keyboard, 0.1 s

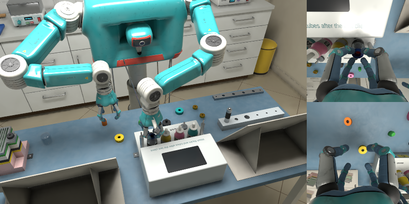R -202 708 751, 0 100 1, 86 0 -51, 58, tips 0 -36 123, 36 0 123, 0 36 123, -36 0 123. L -20 709 636, 1 100 0, -51 0 -86, 25, tips 0 20 123, 19 0 123, 0 -19 123, -19 0 123. Base. Camera 838, -1 65 76, 100 2 0

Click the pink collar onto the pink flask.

L> r2
